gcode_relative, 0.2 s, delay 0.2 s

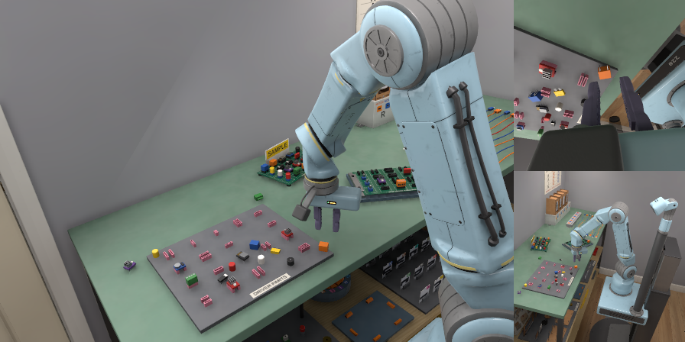R 408 -7 70, 1 0 -100, -80 -59 0, 25. Base. Camera -110 469 577, 75 -47 -47, -57 -82 -8

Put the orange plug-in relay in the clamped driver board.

G91 G1 X-0.1 Y0.1 Z-0.5
